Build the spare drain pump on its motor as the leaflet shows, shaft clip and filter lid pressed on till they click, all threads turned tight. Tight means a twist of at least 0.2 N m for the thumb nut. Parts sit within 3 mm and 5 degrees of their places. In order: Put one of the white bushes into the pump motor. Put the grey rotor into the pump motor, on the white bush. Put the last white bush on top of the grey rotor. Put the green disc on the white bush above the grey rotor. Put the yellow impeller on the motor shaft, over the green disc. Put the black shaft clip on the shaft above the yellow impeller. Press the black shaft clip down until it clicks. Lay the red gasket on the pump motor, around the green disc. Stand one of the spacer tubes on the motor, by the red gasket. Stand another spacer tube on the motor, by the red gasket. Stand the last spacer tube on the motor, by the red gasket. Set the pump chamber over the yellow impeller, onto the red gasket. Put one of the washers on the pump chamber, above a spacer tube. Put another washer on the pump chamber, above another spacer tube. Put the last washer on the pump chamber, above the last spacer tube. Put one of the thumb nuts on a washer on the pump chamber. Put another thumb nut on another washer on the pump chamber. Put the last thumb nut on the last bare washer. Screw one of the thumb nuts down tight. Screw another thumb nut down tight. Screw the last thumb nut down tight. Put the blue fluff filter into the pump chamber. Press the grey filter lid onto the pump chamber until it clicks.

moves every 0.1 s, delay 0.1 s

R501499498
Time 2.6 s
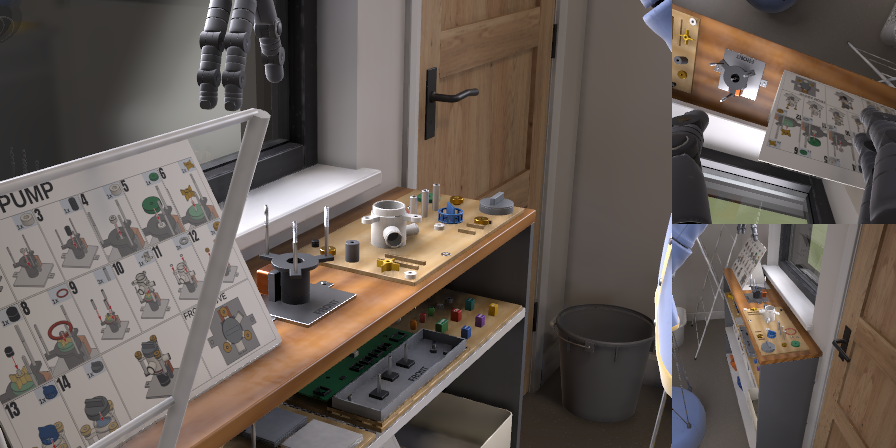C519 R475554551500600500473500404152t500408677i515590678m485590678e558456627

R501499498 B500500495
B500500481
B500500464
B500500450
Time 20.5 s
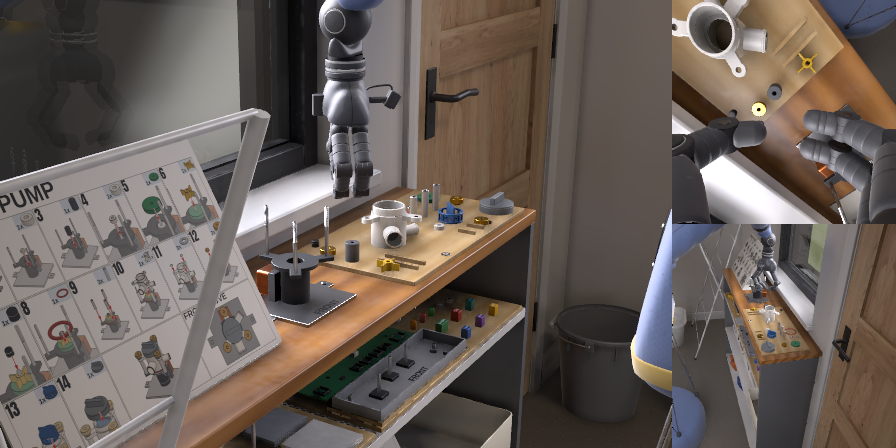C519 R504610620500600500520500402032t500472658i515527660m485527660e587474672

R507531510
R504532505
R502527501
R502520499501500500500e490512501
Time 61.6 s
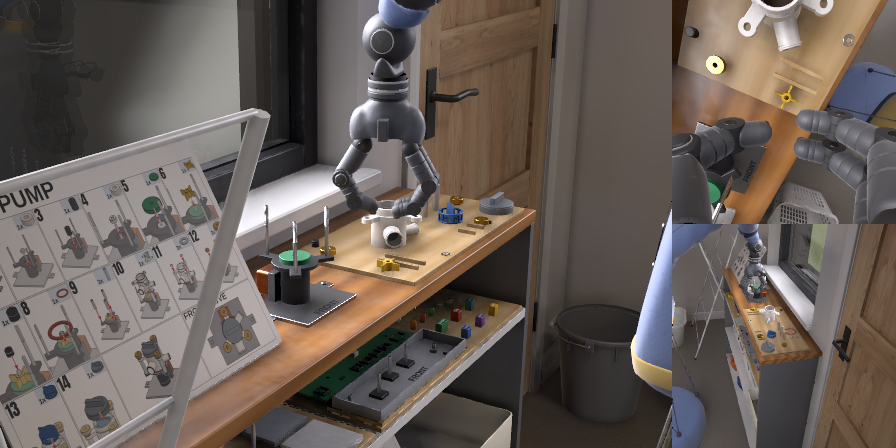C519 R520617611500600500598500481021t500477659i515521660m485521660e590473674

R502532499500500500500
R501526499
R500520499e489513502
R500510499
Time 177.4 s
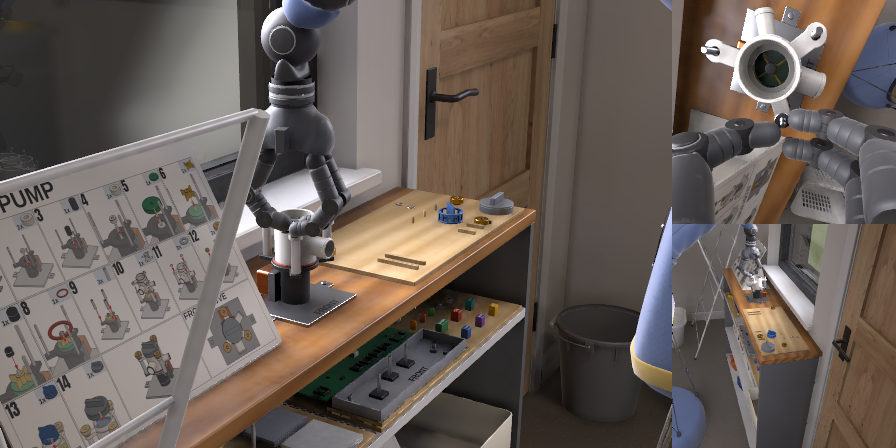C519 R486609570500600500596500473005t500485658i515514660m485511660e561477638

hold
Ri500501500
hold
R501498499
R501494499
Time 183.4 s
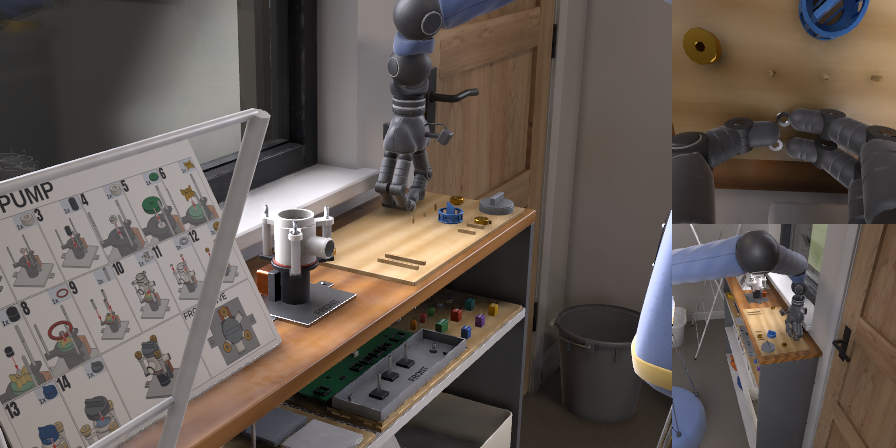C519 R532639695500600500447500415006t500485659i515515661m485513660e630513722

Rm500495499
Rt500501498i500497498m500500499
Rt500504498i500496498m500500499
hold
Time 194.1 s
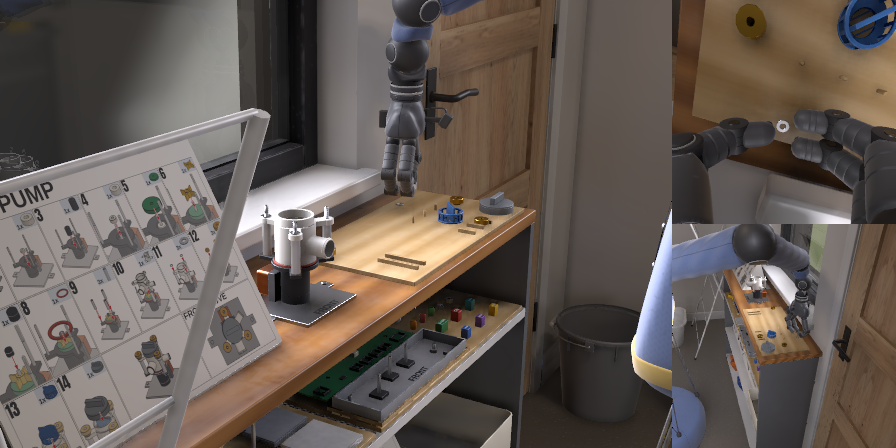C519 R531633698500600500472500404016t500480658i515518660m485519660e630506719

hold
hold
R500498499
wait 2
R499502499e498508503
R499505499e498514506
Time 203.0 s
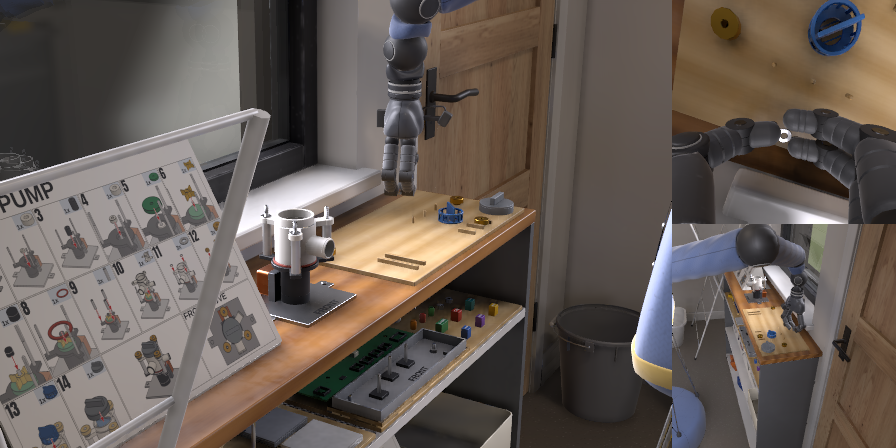C519 R529630688500600500480500402004t500485659i515508659m485515661e626507719

R481480441500484500500e468485481
R481480440499483500500e466485479
R481479440499483500500e466485477
R480479439499483500500e465485474
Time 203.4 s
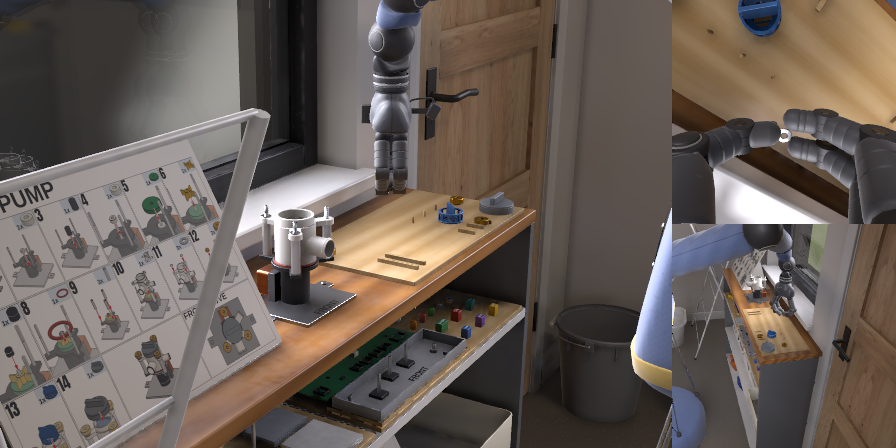C519 R522622664500600501503501400004t500485659i515508659m485515661e613500710

R480479439499483500500e465485472
R481479440499484500500e466485470
R481480440499483500500
R481480440500483500500
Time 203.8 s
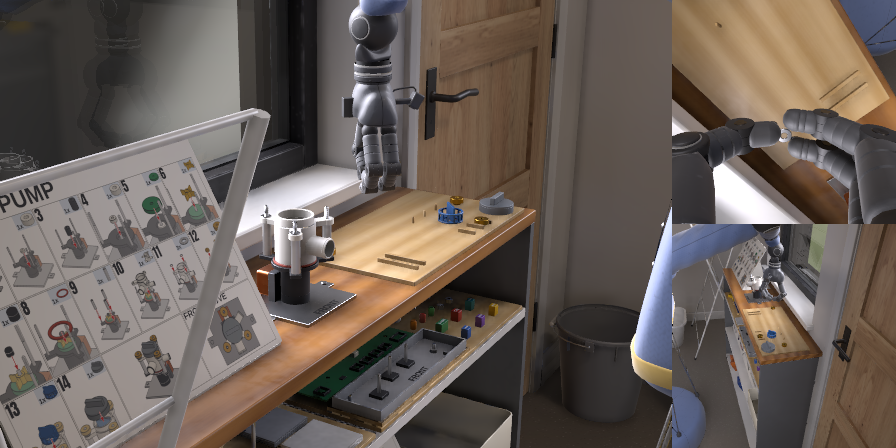C519 R514613638500600500528500404004t500485659i515508659m485515661e598492697

R481480441500483500500e468486465
R481480442499482500500e471486464
R483482447499482500500e475488466
R487486456499483500500e480491471
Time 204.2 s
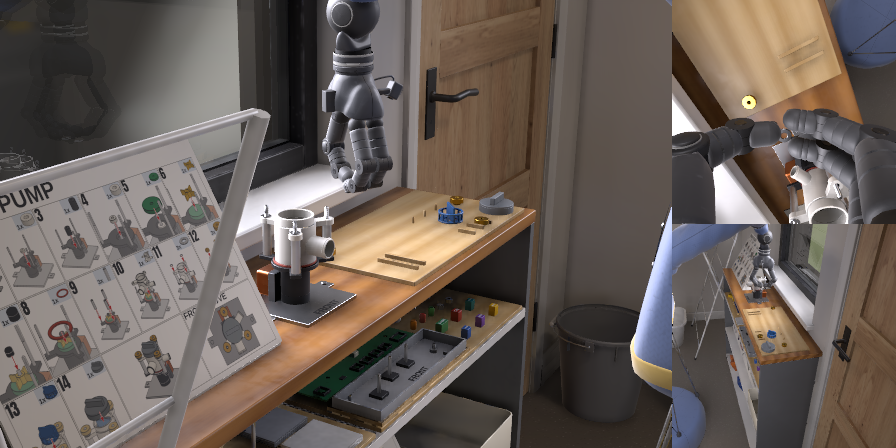C519 R506605613500600501552500415004t500485659i515508659m485515661e584485680

R489490466499485500500
R490494470499491500500
R491498472
R493505477500500501500
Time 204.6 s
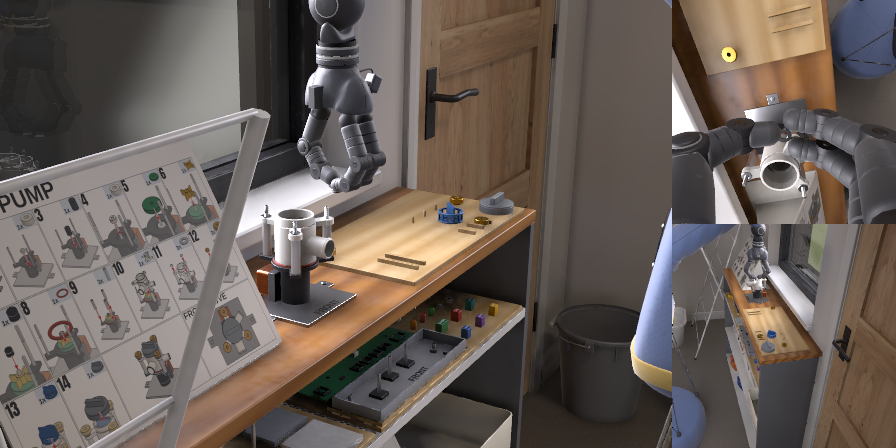C519 R501601597501600500569500428004t500485659i515508659m485515661e576481668

R496510484
R498507492
R500502497
hold
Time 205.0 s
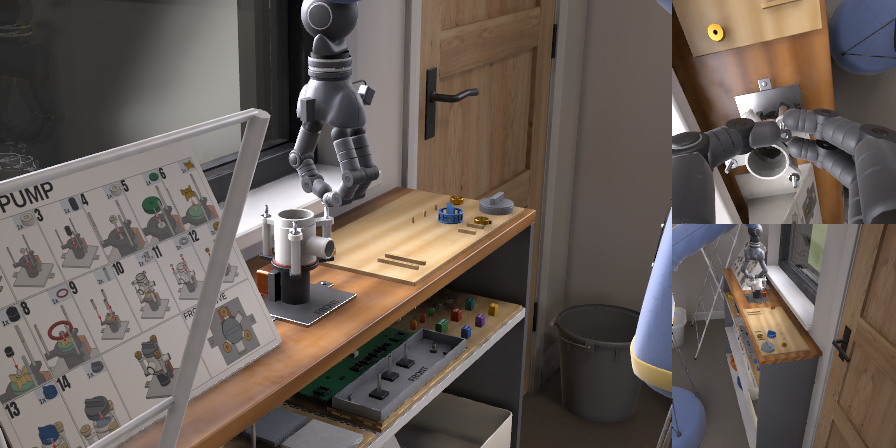C519 R499604590500600500569500428004t500485659i515508659m485515661e571483664

hold
hold
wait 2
R501500499
hold
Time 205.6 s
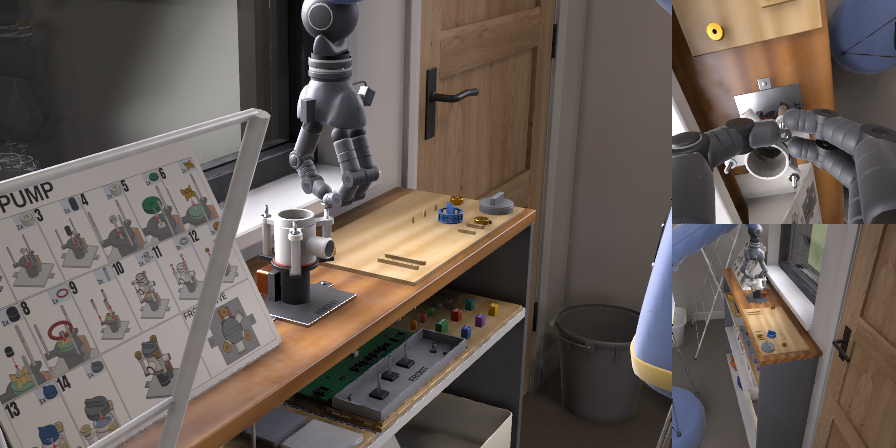C519 R499604590500600500569500428004t500485659i515508659m485515661e571484665

hold
hold
R499499499
Rm500494497
R499499500
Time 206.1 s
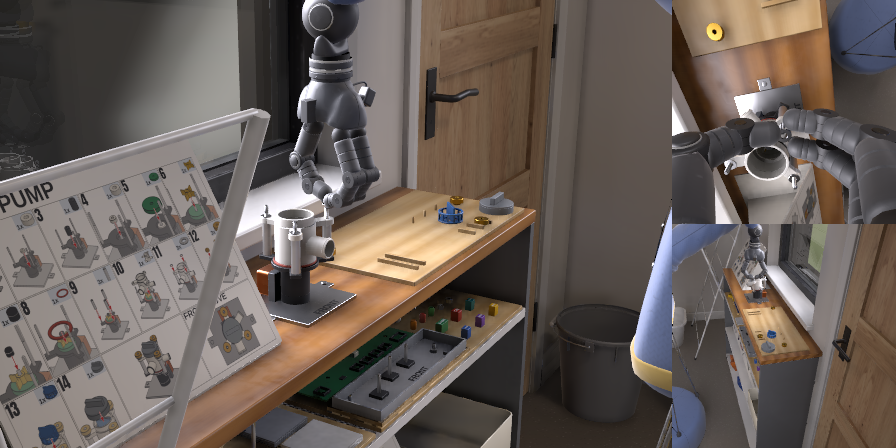C519 R499604590500600500569500428004t500485659i515508659m485515661e571484665

hold
R500501499
R500502499
R500504499
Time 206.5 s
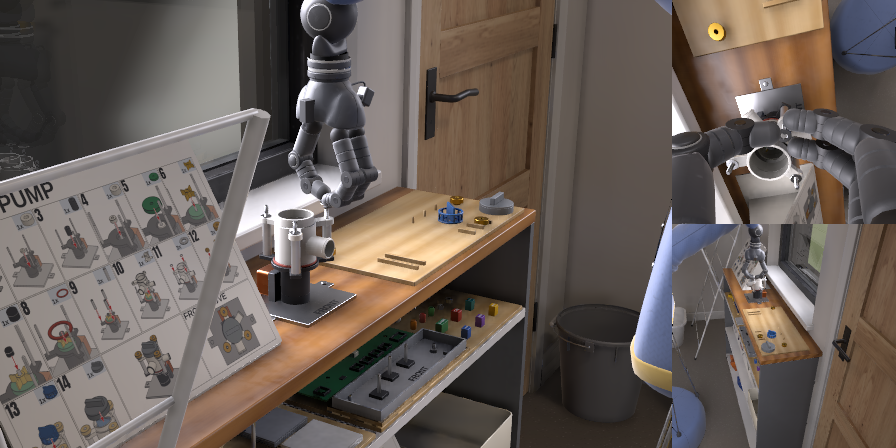C519 R498605591500600500569500428004t500485659i515508659m485515661e571484665

R500505498
R500506498
R500506499t500503499i500499500m500498500e497503499
R500505499t500502499
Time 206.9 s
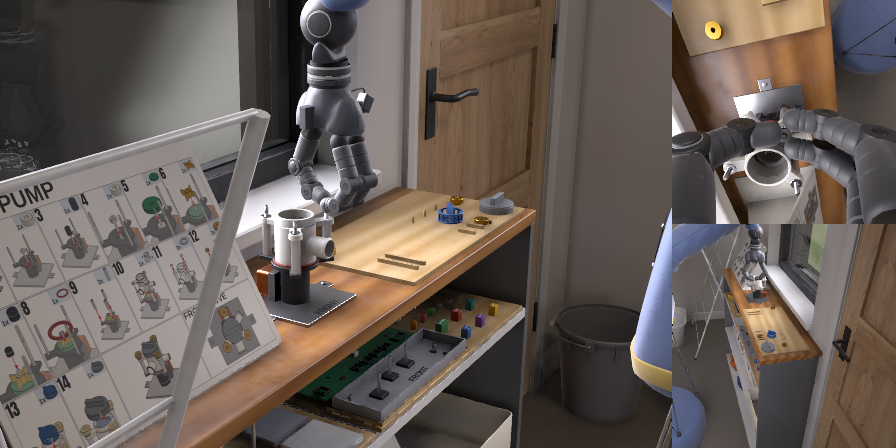C519 R498607591500600500569500428000t500487658i515508659m485511659e570485665

R501504499
Ri500499500m500497499
hold
hold
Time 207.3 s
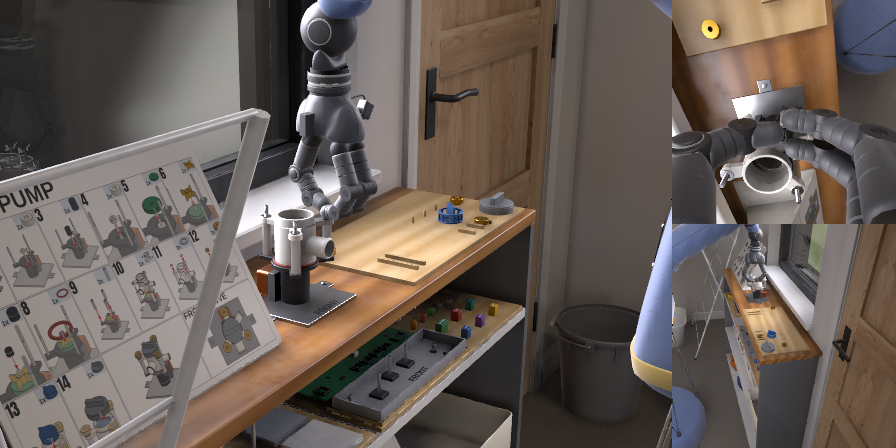C519 R498609591500600500569500428000t500488658i515507659m485512660e570486665

Rt500501500m500499499
Rt500501500m500501500
Rt500498500i500502500m500502500
Rt500497500i500504500m500503500
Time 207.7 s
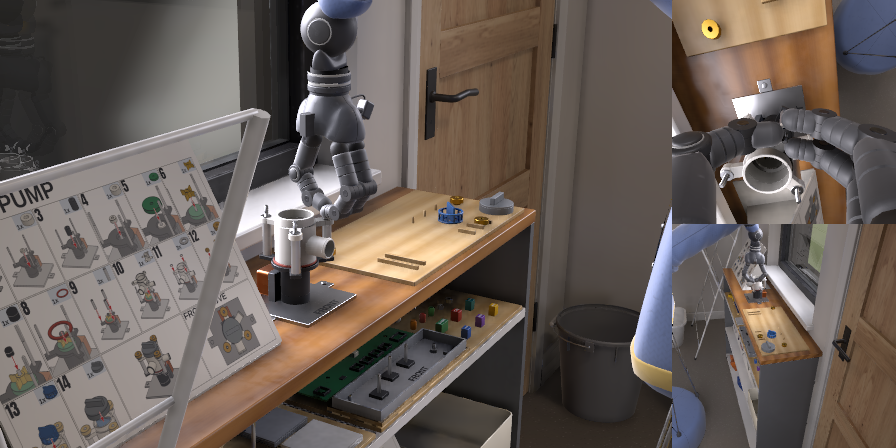C519 R498609591500600500569500428000t500488658i515507659m485512660e570486665

Rt500495500i500505500m500504500
Rt500495500i500508500m500505500
Rt500496500i500507501
Rm500502500
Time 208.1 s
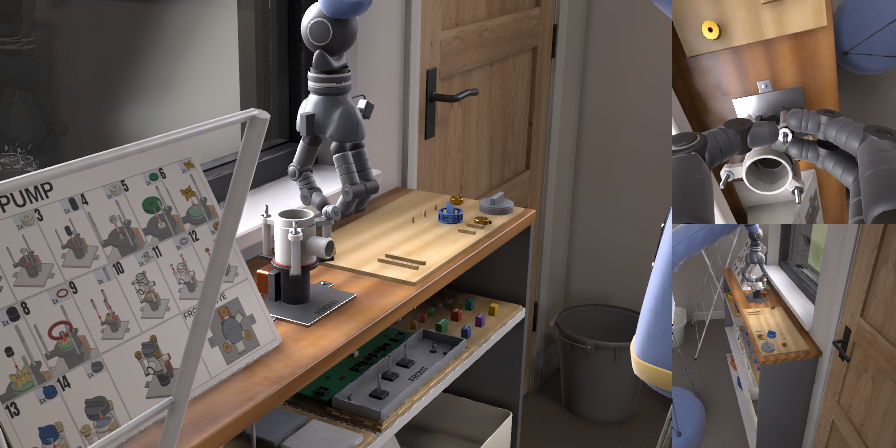C519 R498609591500600500569500427008t500483658i515512659m485516660e570486665

Ri500503501
hold
R500498498
R500494498
R500489499
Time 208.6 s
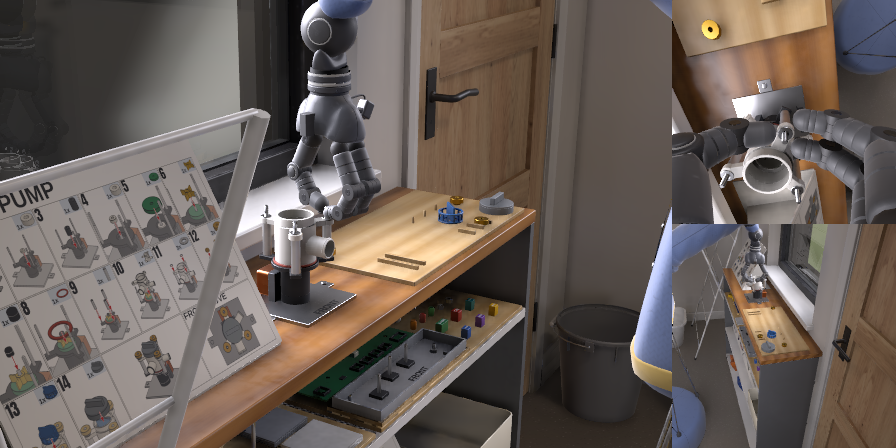C519 R498609591500600500569500428014t500481658i515518660m485518660e570486665

R500485499
R500487499
hold
hold
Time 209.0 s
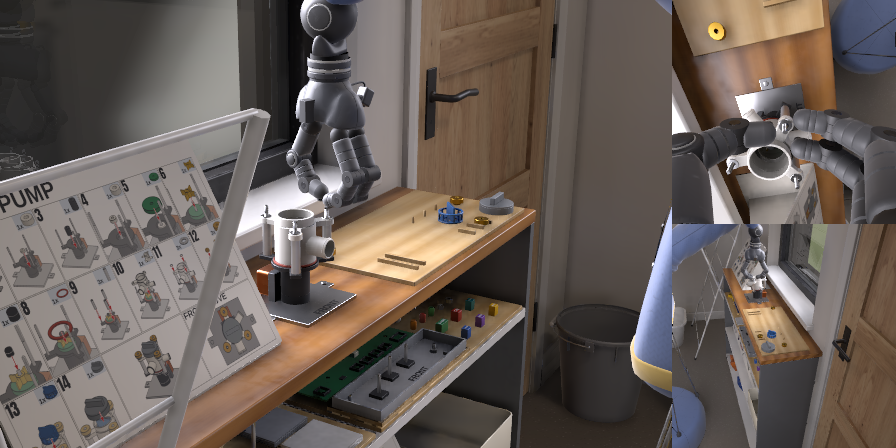C519 R498604591500600500569500428014t500481658i515518660m485518660e571483665

hold
R501490501t500492500i500508500m500508500
R501483506500498500500t500491500i500509500m500509500
R500491516500491500500m500507500
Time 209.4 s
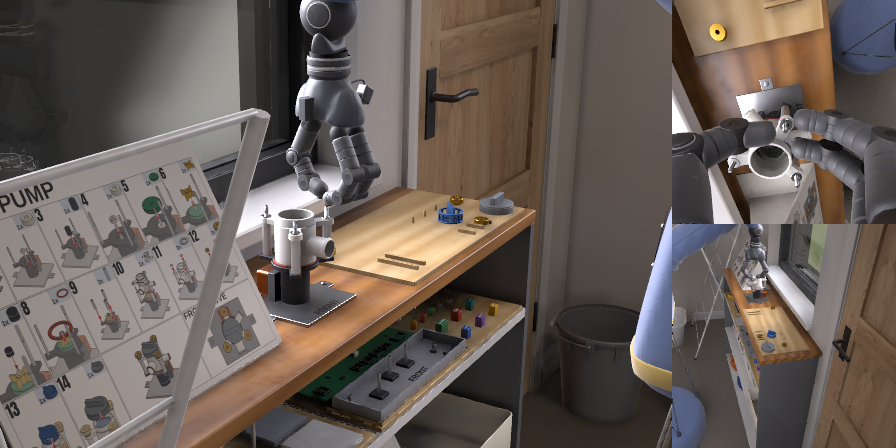C519 R498603591500600500569500428018t500479658i515519660m485519660e572483665

R499507526500481500500e508499509
R498523531500470500500e506503511
R498531533500461500500
R499539538500458500500
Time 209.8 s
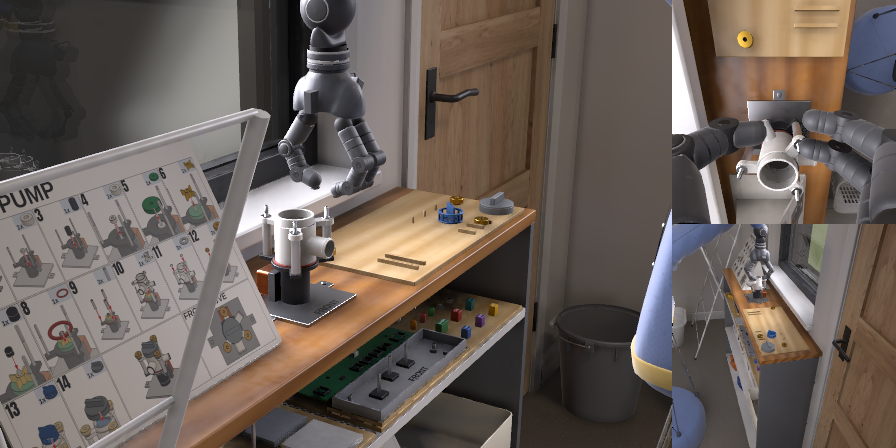C519 R498605601500600500586500449032t500472658i515526660m485526660e576481668

R500543542500458500500
R500542542500460501500e501514514
R500539538500464501500e501512511
R499529529501473501500
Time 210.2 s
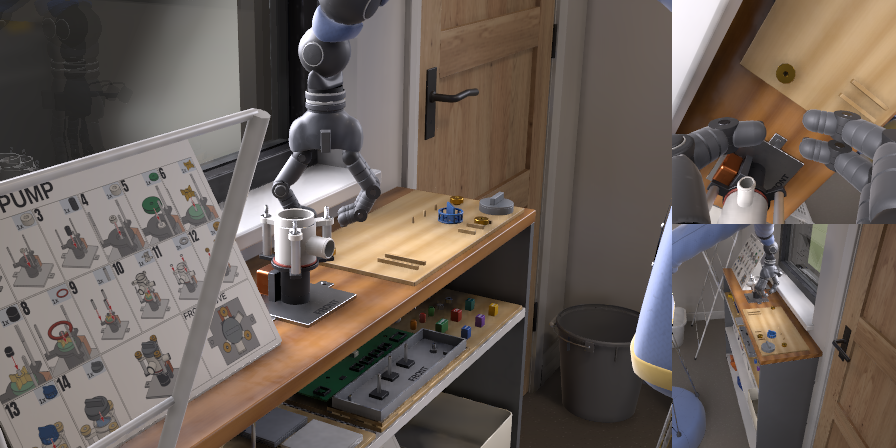C519 R497623619501600499600499508032t500472658i515527660m485526660e577487675

R500518518501482501500
R500507508501491501500
R501502502500497500500
hold
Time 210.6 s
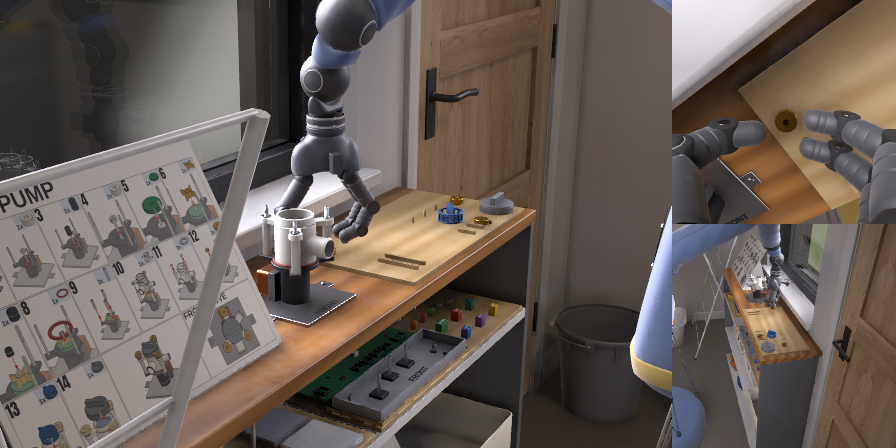C519 R496632628500600500593500537032t500472658i515527660m485526660e577489677

hold
R500502497
R500506497
R500509497
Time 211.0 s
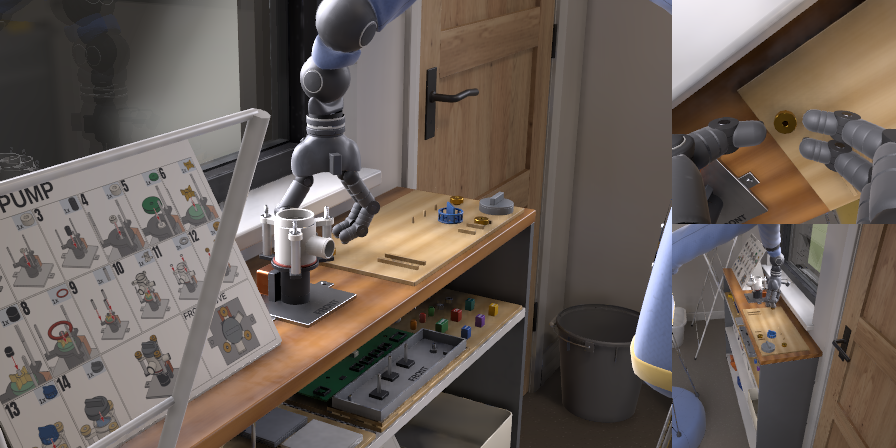C519 R496633628500600500593500537032t500472658i515527660m485526660e577490677

R500510498
R500510499
R500508499
R501505498
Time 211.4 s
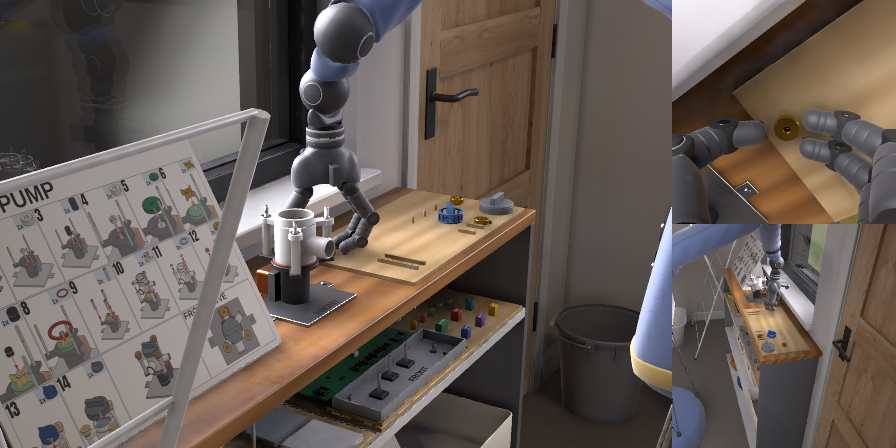C519 R496638628501600500593500537032t500472658i515527660m485526660e575493678

R501503498
Rt500500501
hold
Ri500500501
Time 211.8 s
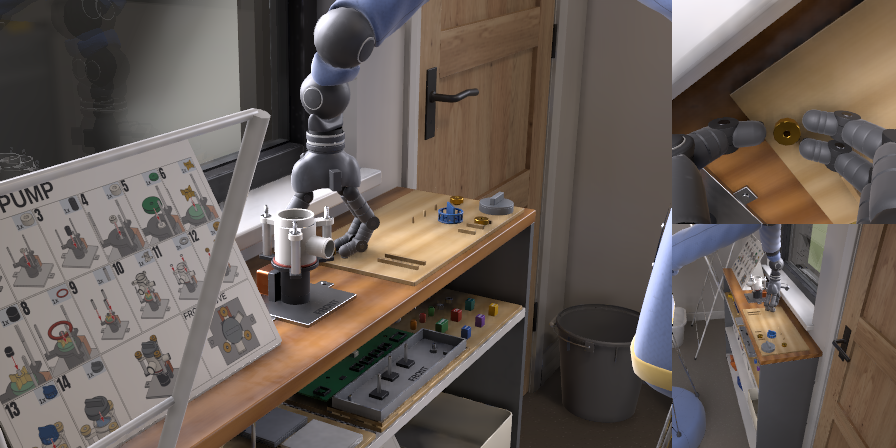C519 R496639628500600500593500537032t500472658i515526660m485526660e574494678

hold
Rt500504501i500497501m500497501
R501500498t500505501i500496501m500496501
R501499498t500505500i500495500m500495500
R501499499t500504500i500495500m500495500
Ri500495500m500495500
Rt500503500i500495500m500495500
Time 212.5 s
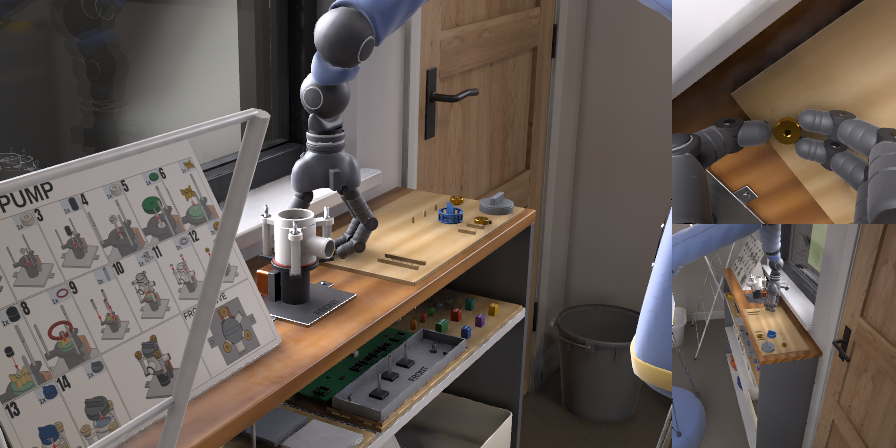C519 R496639628500600500593500537023t500476659i515522660m485522660e574494678

Rt500503500i500495500m500495500
R500499498t500499500i500500499m500495500
Ri500501500m500498500
Rt500501499i500498499m500499499
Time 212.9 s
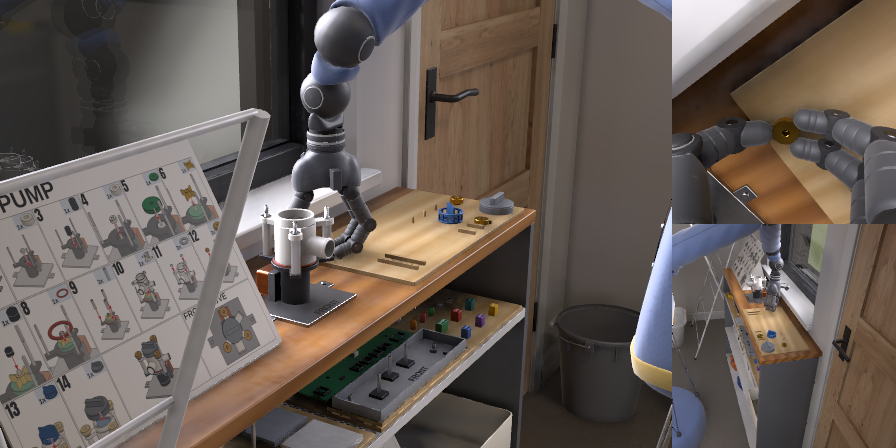C519 R496639628500600500593500537017t500478659i515518661m485516661e575494678

Rt500504498i500496498m500499498
R500497499t500503499i500497499m500499499
R500495499
R500493499i500497500m500499500
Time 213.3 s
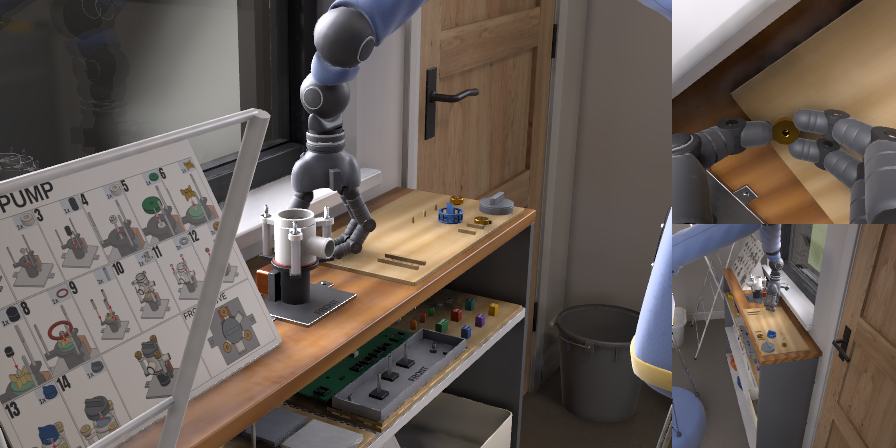C519 R496639628501600500593500537016t500478658i515518660m485516659e574494678

R501492499i500497499
R501490499t500503499
R500488499i500497499m500498500
R500489499e502493497
